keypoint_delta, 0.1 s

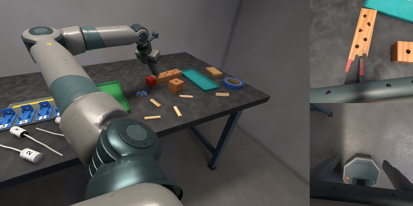R 418 286 127, 0 100 0, 31 0 -95, 128. L 5 351 763, 29 88 37, 79 -1 -61, 10. Camera 1273, 0 60 80, 100 0 0

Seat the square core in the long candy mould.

R500500500500500500500500500 L500506500492500507508500495
